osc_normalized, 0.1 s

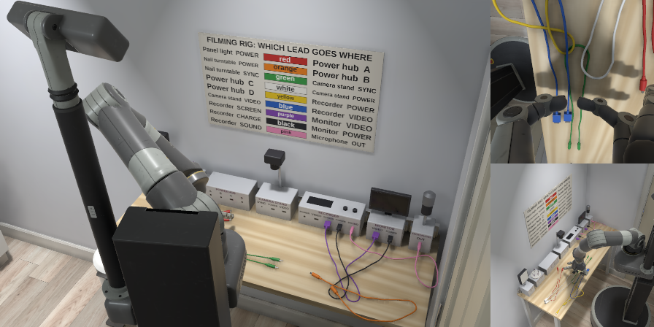R 428 88 49, 1 -9 -100, 97 -23 3, 15, tips 0 -21 158, 30 125 157, 0 18 160, -30 125 157. Base. Camera -809 -318 1312, 79 17 -59, 16 -99 -6

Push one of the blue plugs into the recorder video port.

[-0.022, -0.051, -0.001, 0.000, 0.000, 0.000, 0.80, 0.000, 0.000, 0.000, 0.000, 0.000, 0.000, 0.000, 0.000, 0.000, 0.000, 0.000, 0.000, 0.000, 0.000, 0.000]
